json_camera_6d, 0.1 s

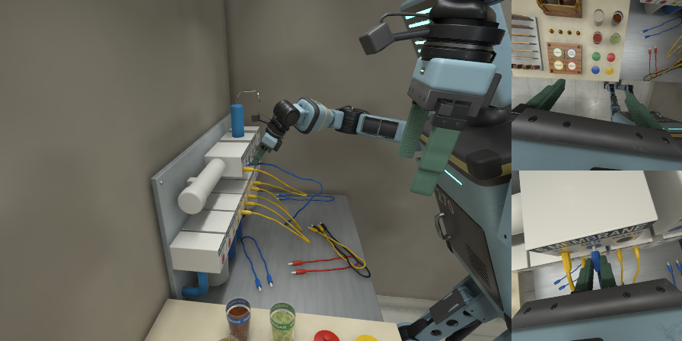R 0 -35 1053, -50 76 41, 15 -38 91, 13. L 197 -9 354, -10 90 42, 32 -37 87, 110. Base. Camera 693, -3 -92 -38
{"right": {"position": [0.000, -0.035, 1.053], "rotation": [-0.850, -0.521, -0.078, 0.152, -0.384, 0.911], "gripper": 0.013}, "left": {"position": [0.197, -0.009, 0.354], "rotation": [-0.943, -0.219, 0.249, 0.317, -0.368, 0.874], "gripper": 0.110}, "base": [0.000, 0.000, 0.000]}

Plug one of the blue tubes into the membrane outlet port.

{"right": {"position": [-0.021, -0.036, 1.057], "rotation": [-0.846, -0.526, -0.080, 0.153, -0.385, 0.910], "gripper": 0.000}, "left": {"position": [0.196, -0.009, 0.355], "rotation": [-0.943, -0.219, 0.250, 0.317, -0.368, 0.874], "gripper": 0.110}, "base": [0.000, 0.000, -0.001]}
